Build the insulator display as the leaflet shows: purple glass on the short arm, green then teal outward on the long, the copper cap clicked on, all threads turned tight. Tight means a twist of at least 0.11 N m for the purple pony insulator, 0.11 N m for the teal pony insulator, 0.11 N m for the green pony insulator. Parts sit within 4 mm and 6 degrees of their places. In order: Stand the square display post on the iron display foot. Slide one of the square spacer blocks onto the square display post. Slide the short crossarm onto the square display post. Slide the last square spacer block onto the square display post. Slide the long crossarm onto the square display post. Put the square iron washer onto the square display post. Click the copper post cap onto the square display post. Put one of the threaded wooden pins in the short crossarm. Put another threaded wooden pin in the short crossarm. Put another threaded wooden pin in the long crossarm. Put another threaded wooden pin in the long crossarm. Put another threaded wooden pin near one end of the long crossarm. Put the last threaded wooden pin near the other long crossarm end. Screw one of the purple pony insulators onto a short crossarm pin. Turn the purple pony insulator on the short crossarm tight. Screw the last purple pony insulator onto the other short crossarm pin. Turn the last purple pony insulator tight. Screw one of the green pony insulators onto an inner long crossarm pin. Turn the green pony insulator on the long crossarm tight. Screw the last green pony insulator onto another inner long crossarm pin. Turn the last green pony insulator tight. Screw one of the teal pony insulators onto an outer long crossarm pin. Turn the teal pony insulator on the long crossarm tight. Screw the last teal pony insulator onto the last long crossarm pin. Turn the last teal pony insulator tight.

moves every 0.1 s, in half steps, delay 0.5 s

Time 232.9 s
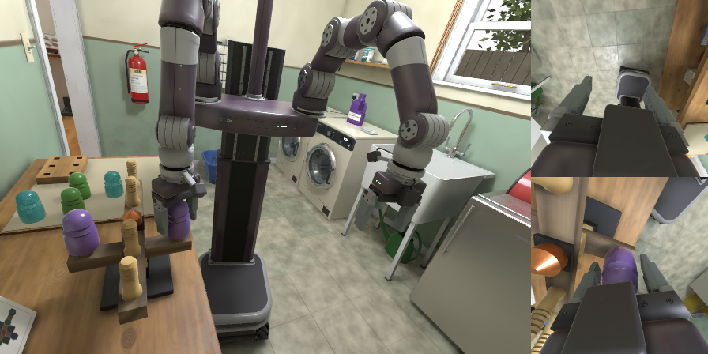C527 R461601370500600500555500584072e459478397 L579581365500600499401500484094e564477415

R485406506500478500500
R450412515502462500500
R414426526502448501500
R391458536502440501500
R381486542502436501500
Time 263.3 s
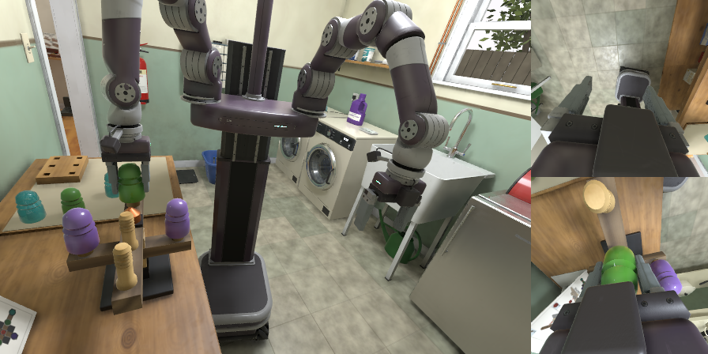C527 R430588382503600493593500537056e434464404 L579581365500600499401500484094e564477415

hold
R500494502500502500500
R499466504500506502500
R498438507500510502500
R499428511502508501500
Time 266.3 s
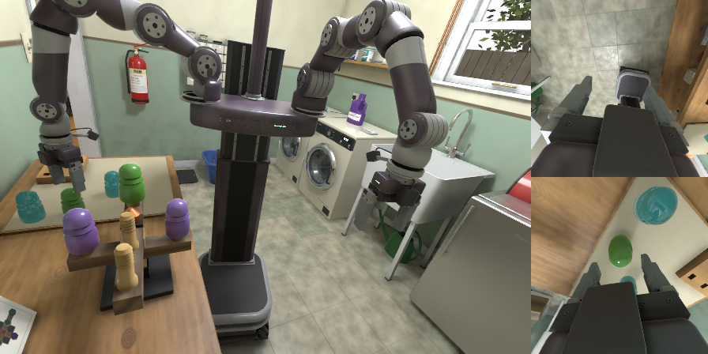C527 R370611409501600501406500535075e390487421 L579581365500600499401500484094e565477415

R502554501
R502542501
R503524503
R503506503
hold
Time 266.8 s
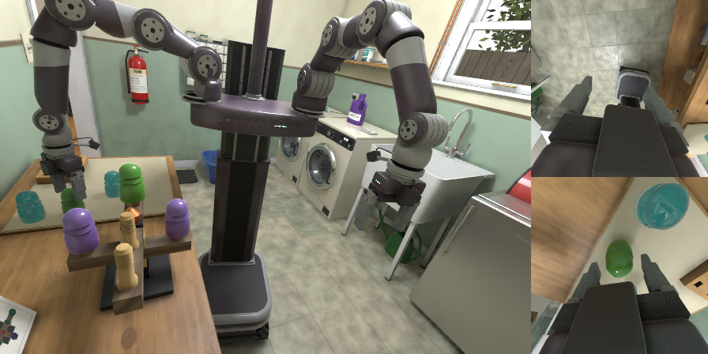C527 R369624409501600500406501535075e386499420 L579581365500600499401500484094e565477415

hold
hold
hold
R502498501
hold
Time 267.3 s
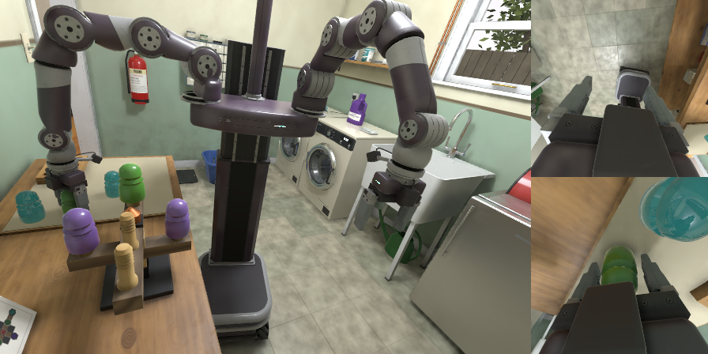C527 R370630409500600500406500535075e386505419 L579581365500600499401500484094e565477415

R502496501
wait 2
R502498501500500502460
R502498501500500502460
R500498502500500500460
R500498502500500500490
R502494501500500500490
R506468500500496500490
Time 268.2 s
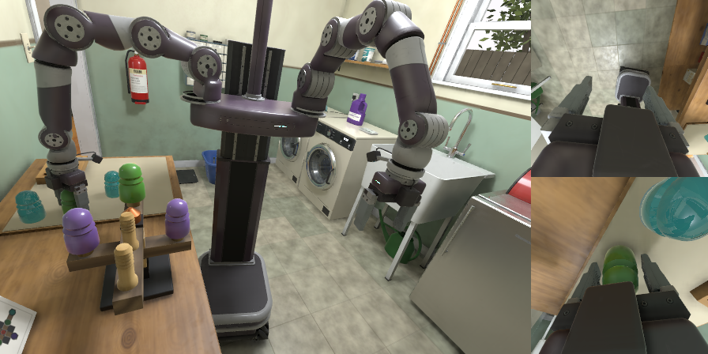C527 R370630409500600500406500535075e386505419 L579581365500600499401500484094e565477415

R510436500500486500500
R523408492500466498500
R538392486500448498500
R543388483500438500500
R545388481500434500500
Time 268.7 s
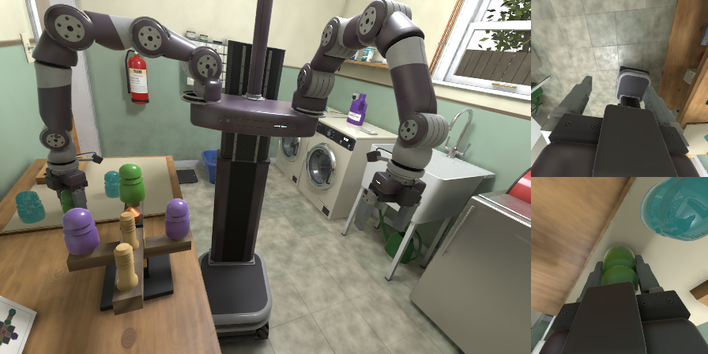C527 R370627409500600500406499534054e386502419 L579581365500600499401500484094e565477415

R547390480500434498500
R547390480500434498500
R547392482500436500500
R545398482500438500500
R539416484500448498500
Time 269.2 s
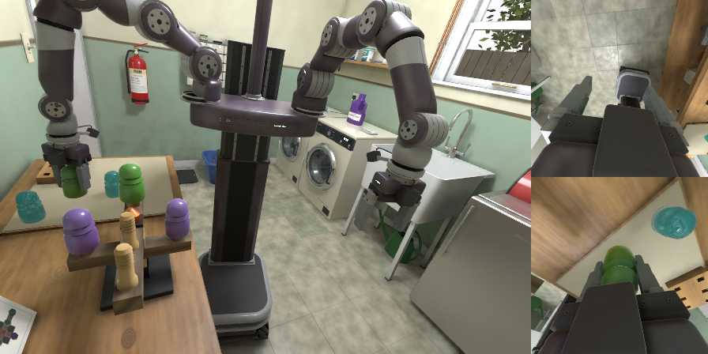C527 R378602406499600500400499492054e398476419 L579581365500600499401500484094e565477415

R528440489500464498500
R513466495500480498500
R504486499
hold
hold
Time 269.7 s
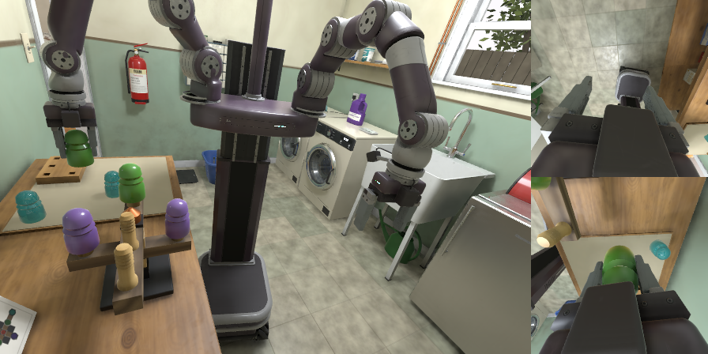C527 R391573400499600500425499434054e417455424 L579581365500600499401500484094e564477415

B501500501
B507499510
R502496501 B518497527
B530496543
B538495553
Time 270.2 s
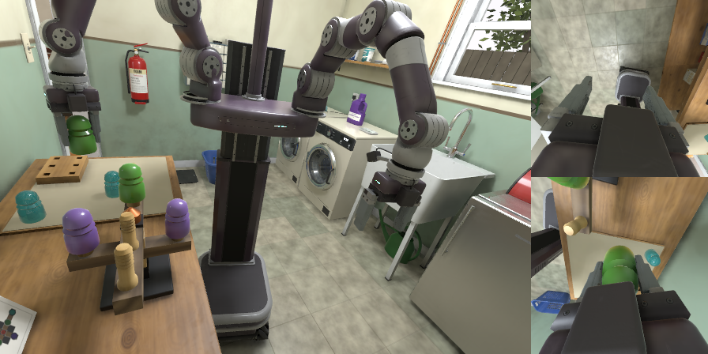C527 R393569399500600500431500428054e419452426 L579581365500600499401500484094e565477415

B541495558
B539496557
B532496546
B522497531
B509499513
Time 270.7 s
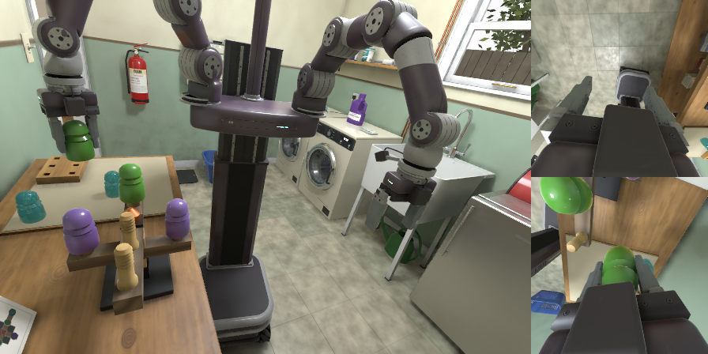C527 R402569381500600499439500421054e427452405 L590580365500600499403500474094e573477411

hold
hold
hold
hold
hold
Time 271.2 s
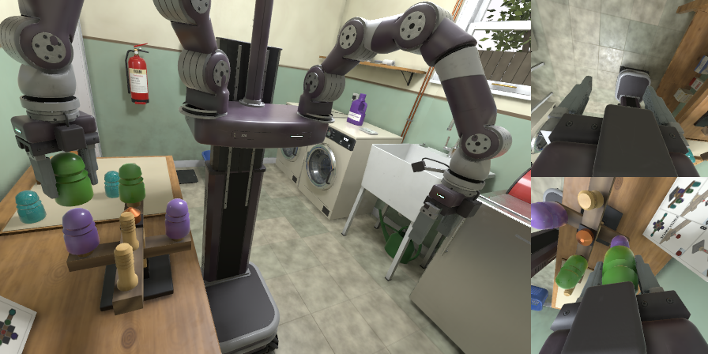C527 R423569347500600500453500412054e440452381 L611581364500600500409500458094e583476409

hold
hold
hold
hold
R510472500500494500500
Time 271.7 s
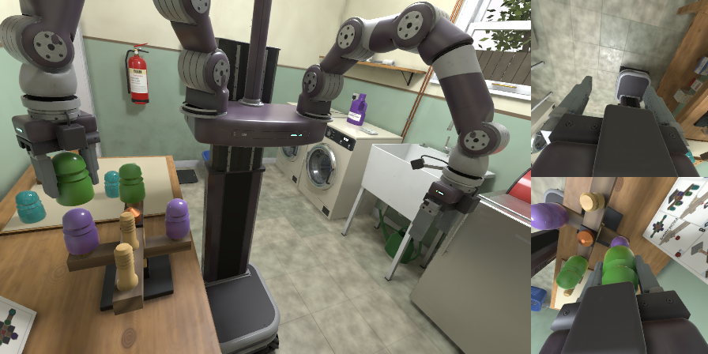C527 R422569348500600500453500412054e440452381 L610581364500600499409500458094e583477408

R520450499500482500500
R539454499499456502500
R555472497497434503500
R560486493496426501500
R560496493498422500500
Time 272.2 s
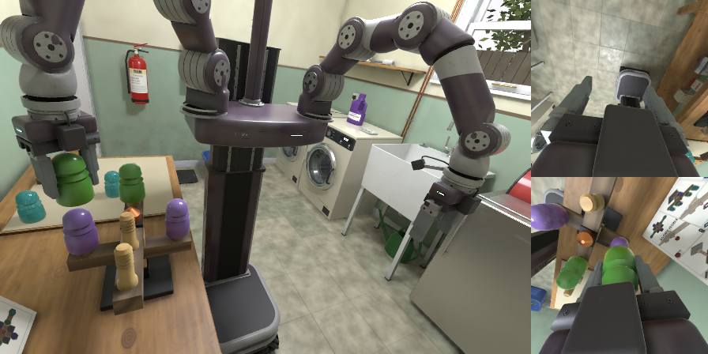C527 R423567348500600500454500411054e441451382 L610581364500600499409500458094e583477408

R560506493496422501500
R556516492496424501500
R544528495496432501500
R531534499496446499500
R515522502496468499500
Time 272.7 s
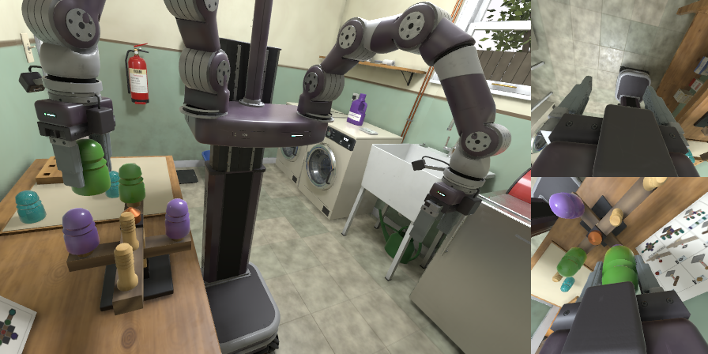C527 R435561346499600498504498400054e451447386 L610581364500600499409500458094e583477408

hold
hold
hold
R501516498499500496500
R502536493499500494500
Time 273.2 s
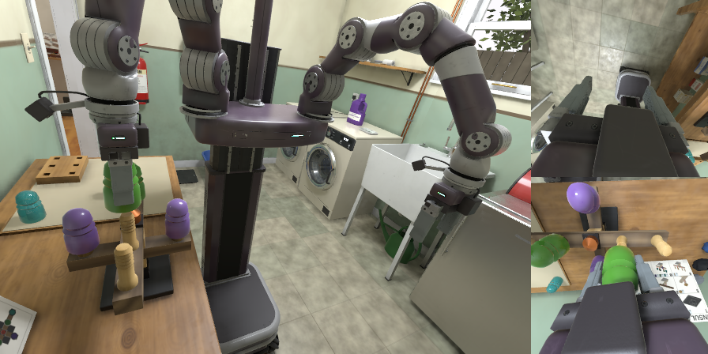C527 R447568344500600494563495422054e454449381 L610581364500600499409500458094e583477409

R500544494
R500542498
R500530502498500499500
R501516504
R501504504
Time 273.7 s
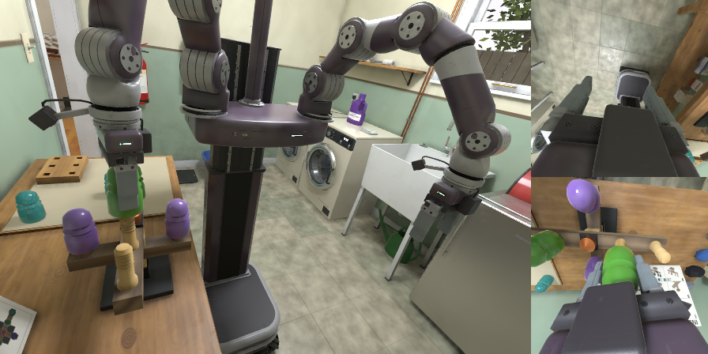C527 R447571344502600493563494422054e453452377 L610581364500600499409500458094e583477409

hold
hold
hold
R500500502501532498500
R500500502503564497500
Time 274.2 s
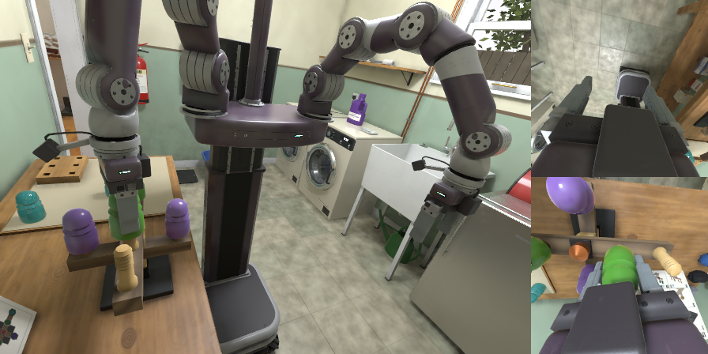C527 R447580343503600492563492422054e451458372 L610581364500600499409500458094e583477409

R500500502505586495500
R500500502506602492500
R500500502507606494500
R502500501505608495500
R502500501505610495500
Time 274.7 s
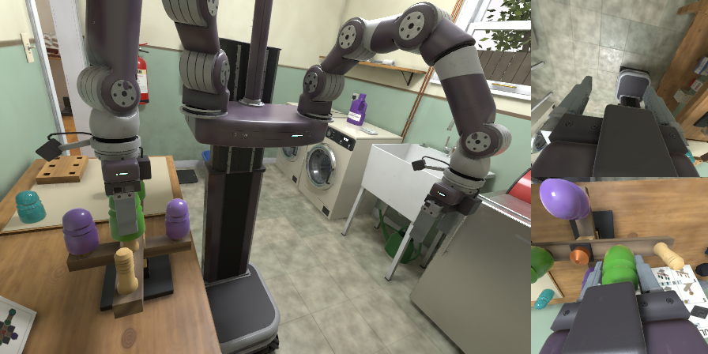C527 R447580343503600493542492410054e451458371 L610581364500600499409500458094e583477408

R502500501505610495500
R502500501505608497500
R502500501505608497500
R502500501503610495500
R504500499503610497500
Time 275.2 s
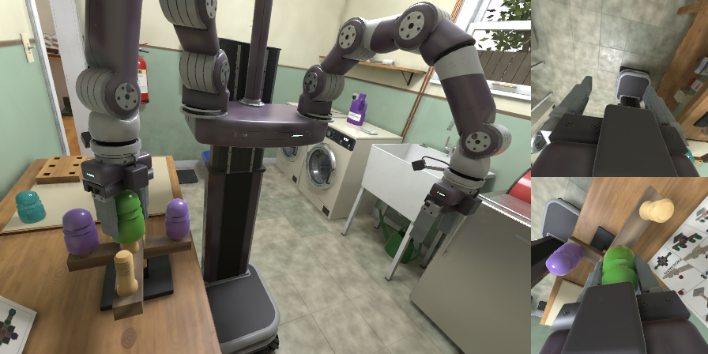C527 R447581342502600495444497417054e452458370 L610581364500600499409500458094e583477409

R504500499503610497500
R504500499501608498500
R504500499501610498500
R503500497501610498500
R503500497501608498500
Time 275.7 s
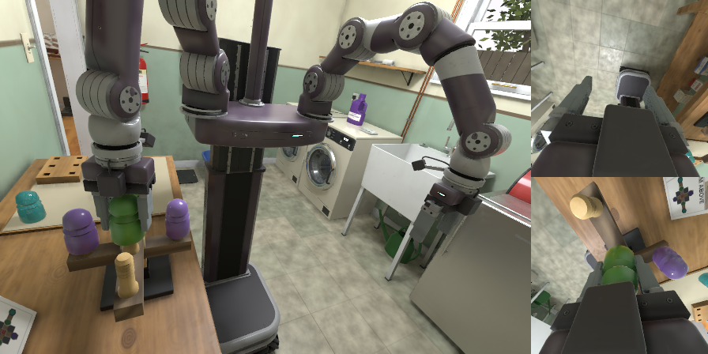C527 R448582342501600498402501518054e453459368 L610581364500600499409500458094e583477409

R503500497500610500500
R501500498498608500500
R501500498498610499500
R501498498498608499500
R501498498498608500500
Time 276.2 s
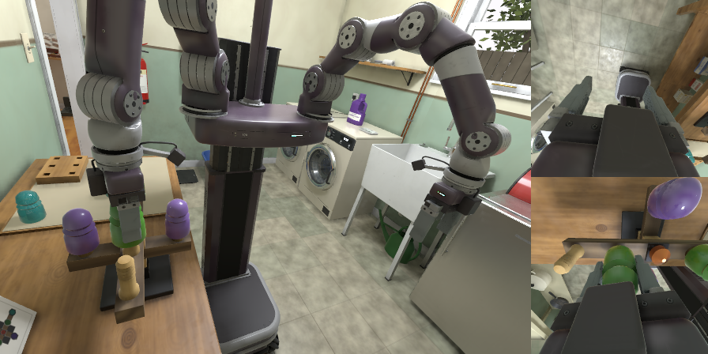C527 R449582341500600500459500591054e453460367 L610581364500600499409500458094e583477408

R500498498498610500500
R500498498498610499500
R500498500498608500500
R500498500498602500500
R500498500498578499500
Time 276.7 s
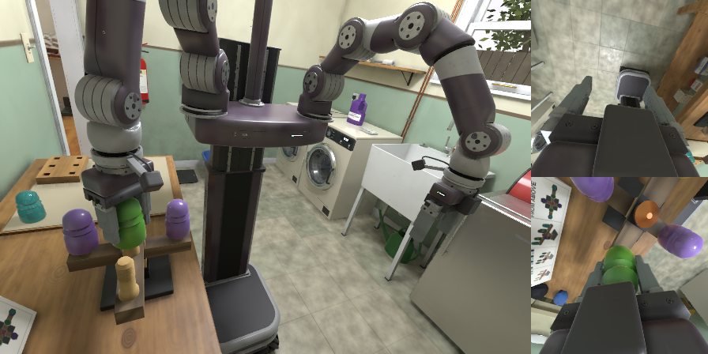C527 R449583341500600501567500574054e454461366 L610581364500600499409500458094e583477408

R500498500497548497500
R500500500497528497521
hold
R500500502498502499500
R501500504
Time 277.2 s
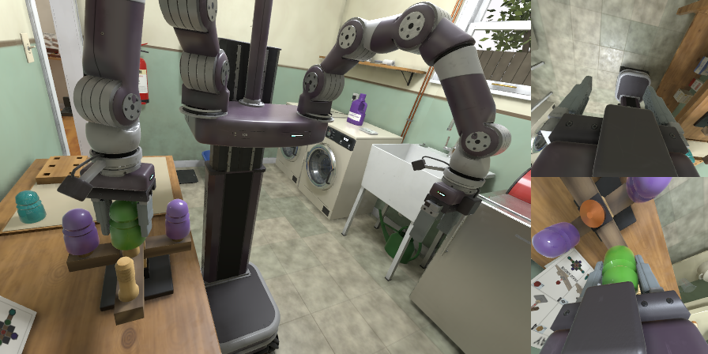C527 R449583341500600501600500499054e453461366 L610581364500600499409500458094e583477408

hold
hold
hold
R501498504500468500500
R500500506500434502500
